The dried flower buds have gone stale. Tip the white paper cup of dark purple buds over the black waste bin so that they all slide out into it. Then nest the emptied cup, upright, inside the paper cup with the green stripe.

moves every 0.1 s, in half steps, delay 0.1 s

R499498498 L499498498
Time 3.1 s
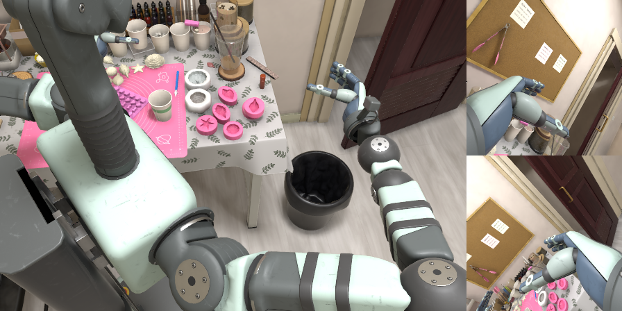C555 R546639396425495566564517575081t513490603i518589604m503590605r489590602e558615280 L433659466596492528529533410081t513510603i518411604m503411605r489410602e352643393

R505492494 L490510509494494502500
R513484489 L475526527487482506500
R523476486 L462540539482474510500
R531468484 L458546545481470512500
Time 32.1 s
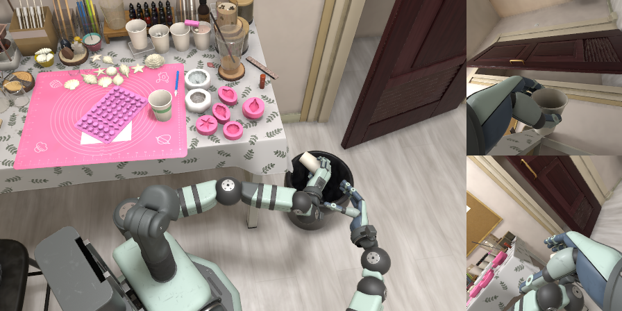C555 R572734384425495565564517575081t513490603i518589604m503590605r489590602e554732272 L574786439493547588435565460049t513489604i518427606m503429605r490432602e495761402

R496456501e503460503 L497456499499500498500e500458500
R498456501e503458501 L496456501e499456498
R497452499e501456502 L496454501e501454497
R497452499e501456502 L497452499e501456497
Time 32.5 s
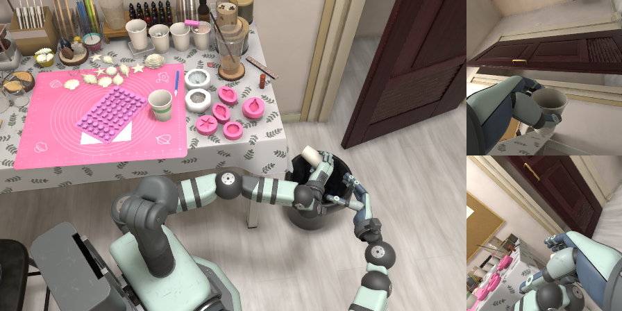C555 R572725384425495566564517575081t513490603i518589604m503590605r489590602e554723272 L574777439493548588436565460049t513489604i518427606m503429605r490432602e495752402

R498454501e501456504 L497454499e499458498
R498454501e501456504 L497454499e500456500
R498456501e503458503 L496456501e500456500
R496454499e503456501 L496454501e501454497
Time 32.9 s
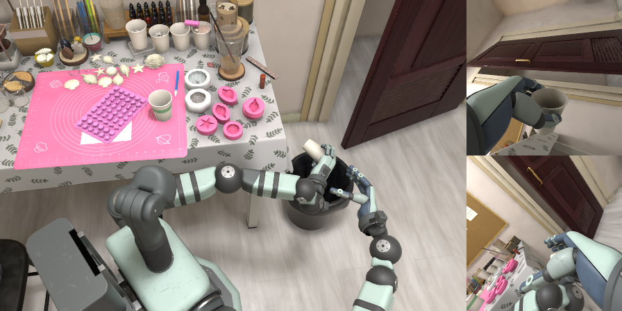C555 R572715384425495566564517575081t513490603i518589604m503590605r489590602e554713272 L574767439493548588436565460049t513489604i518427606m503429605r490432602e495742402

R496452499e501454502 L496452501e501454497
R498450501e501456504 L497450499e501454497
R498454501e501456504 L497454499e499456498
R498456501e501456504 L497454499e499456498
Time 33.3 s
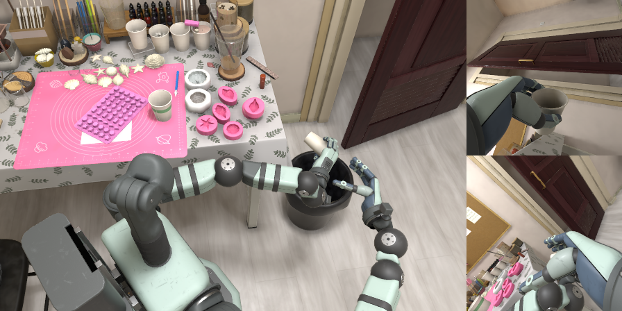C555 R572705384425495565564517575081t513490603i518589604m503590605r489590602e554704272 L574757439493548588436565460049t513489604i518427606m503429605r490432602e495733402

R496454499e501456504 L496454501e500456500
R496452499e501458504 L496452501e500456500
R498456501e503460503 L496456501e501458497
R498456501e503460503 L497458499e501458497
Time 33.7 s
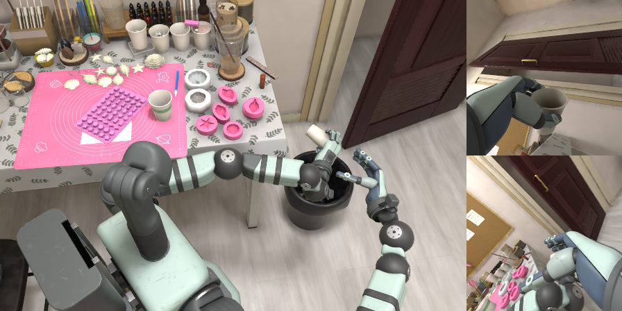C555 R572696384425495565564517575081t513490603i518589604m503590605r489590602e554694272 L574748439493548588436565460049t513489604i518427606m503429605r490432602e495723402

R498454501e501456504 L497454499e501456497
R496454499e501456504 L496454499e501456497
R496456499e501458504 L496454499e499458498
R497456499e501460504 L496456501e499458498
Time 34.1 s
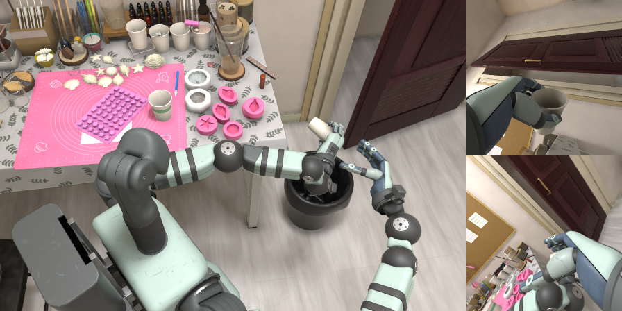C555 R572687384425495565564517575081t513490603i518589604m503590605r489590602e553685272 L574739439493548588436565460049t513489604i518427606m503429605r490432602e495714402

R498456501e503460503 L496456501e499458498
R496454501e503458503 L496454499e501456497
R496454501e501456504 L497454499e501456497
R497454499e501456504 L497456499e501458497
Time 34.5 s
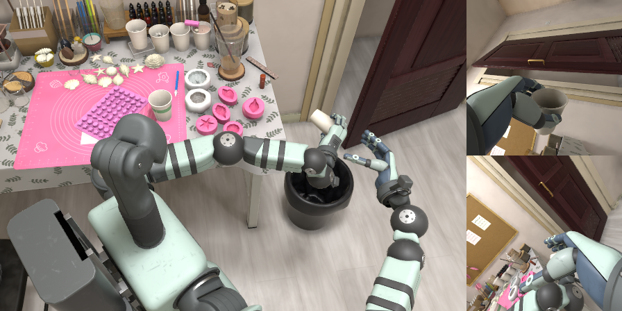C555 R572678384425495566564517575081t513490603i518589604m503590605r489590602e554676272 L574729439493548588436565460049t513489604i518427606m503429605r490432602e495705402

R497460499e503460503 L496460501e499460498
R498468501e505462503 L496468499e499464498
R496476501e503472503 L496476499e501474497
R496484501e503484503 L496484501e501484497
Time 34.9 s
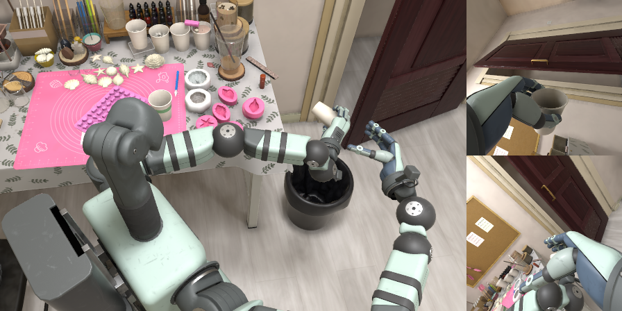C555 R572670384425495566564517575081t513490603i518589604m503590605r489590602e554668272 L574722439493548588436565460049t513489604i518427606m503429605r490432602e495697402

R496492499 L496490501
hold
hold
R498496501
